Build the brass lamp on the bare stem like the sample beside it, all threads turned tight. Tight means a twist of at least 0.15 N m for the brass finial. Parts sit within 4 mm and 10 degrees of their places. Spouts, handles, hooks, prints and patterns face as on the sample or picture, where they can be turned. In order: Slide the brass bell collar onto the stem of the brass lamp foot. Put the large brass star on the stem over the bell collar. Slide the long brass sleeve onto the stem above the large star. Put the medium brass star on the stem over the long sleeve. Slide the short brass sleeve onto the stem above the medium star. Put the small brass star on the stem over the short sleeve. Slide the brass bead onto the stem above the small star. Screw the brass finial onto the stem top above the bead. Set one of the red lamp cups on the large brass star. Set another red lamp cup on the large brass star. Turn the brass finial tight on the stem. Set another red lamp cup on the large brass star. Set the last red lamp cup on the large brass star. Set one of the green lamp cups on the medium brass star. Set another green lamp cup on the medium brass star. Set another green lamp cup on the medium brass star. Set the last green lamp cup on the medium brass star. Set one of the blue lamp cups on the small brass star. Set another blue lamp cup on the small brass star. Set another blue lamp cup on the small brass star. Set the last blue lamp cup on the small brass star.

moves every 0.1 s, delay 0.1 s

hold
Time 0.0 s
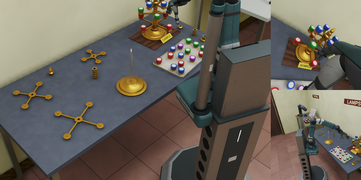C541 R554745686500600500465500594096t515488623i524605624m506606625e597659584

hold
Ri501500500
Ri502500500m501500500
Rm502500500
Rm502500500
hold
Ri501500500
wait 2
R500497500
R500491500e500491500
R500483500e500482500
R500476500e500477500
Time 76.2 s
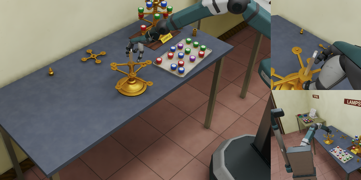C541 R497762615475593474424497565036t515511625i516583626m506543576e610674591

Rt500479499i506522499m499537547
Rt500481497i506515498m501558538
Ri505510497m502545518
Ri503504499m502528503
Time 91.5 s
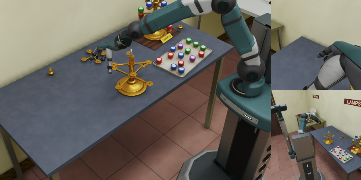C541 R456730546470588464422499563072t515488623i516605624m506544575e574648538

B534501517
R501500502 B523501512
B512501507
B506501499
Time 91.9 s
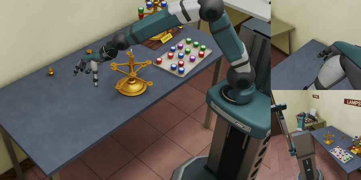C541 R446730530472588463419499559072t515488623i516605624m506544575e566648529

R501499500 B509500490
B519500480
B530500470
R498501499 B539499461
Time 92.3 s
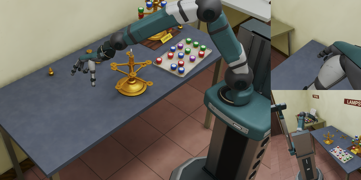C541 R442730532470588463421499562072t515488623i516605624m506544575e560648527

R499500501 B547498451
B554497444
R499501500 B560497439
B565496435
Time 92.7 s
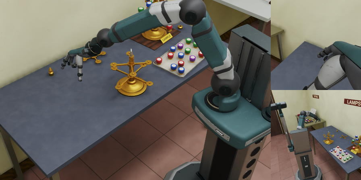C541 R427730546465588468431499572072t515488623i516605624m506544575e541648523

B569496432
R499501501 B570495431
B570495431
B569495432
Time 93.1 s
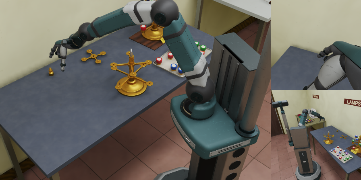C541 R408730567460588476447499585072t515488623i516605624m506544575e516648522

B566496436
B562496440
B556496445
B550497452
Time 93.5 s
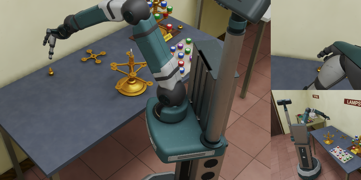C541 R396730588456588483462499592072t515488623i516605624m506544575e498648525

B542498462
R501499499 B533498470
B523499478
B514499488
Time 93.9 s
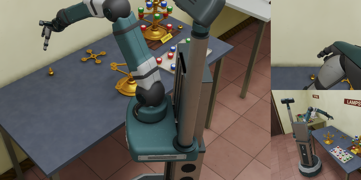C541 R389730606455588489475499597072t515488623i516605624m506544575e481648530

R501499499
hold
hold
hold
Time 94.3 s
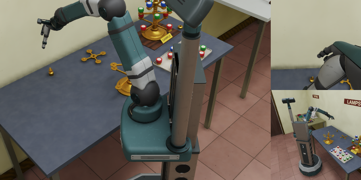C541 R388730607454588489475499597072t515488623i516605624m506544575e480648530

hold
hold
hold
hold
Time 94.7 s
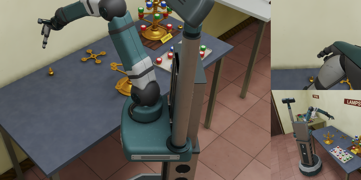C541 R389730607454588489476499597072t515488623i516605624m506544575e480648530

hold
R508509511500503500500t500507502i499488502
R516519522500505501500t500512502i499482502
R523527532500507501500t500515501i500483501
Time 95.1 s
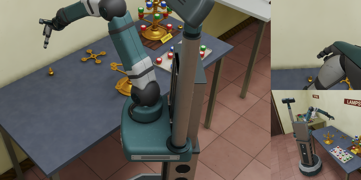C541 R392734612453588491479499598061t515493624i515595625m506544575e479649533

R526530536500508501500t500511500i500488500
R528532538500509501500t500508499i500496500
R529532539500509501500t500510500i500495500
R529532540500509501500t500504500i500494500m500500499
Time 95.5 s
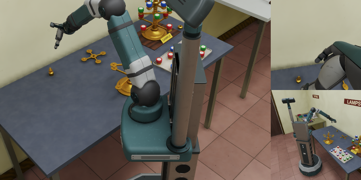C541 R403747627452587497492499600043t515506624i515584625m506544575e478654542

R529532539501509501500t500504500i500497500m501500500
R530532539501508501500t500499500m500499500
R530532539501508501500t500508500i501493500m500500499
R529532539501508501500t500503500i500501500m499500500
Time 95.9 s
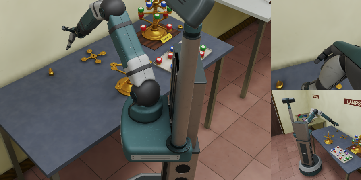C541 R413759642450587502502499600038t515509625i515581625m506543574e478660551

R529532539501508501500t500506500i500495500m500500499
R530532539501508501500t500499500i500504500m500500501
R529532538501508501500
R529533538501508501500
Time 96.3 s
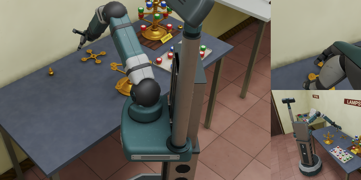C541 R426774660450586509515498599033t515513625i515580625m506543574e480674565

R529533538501507501500
R527535537501507501500
R524536535501506501500
R517535527501504501500
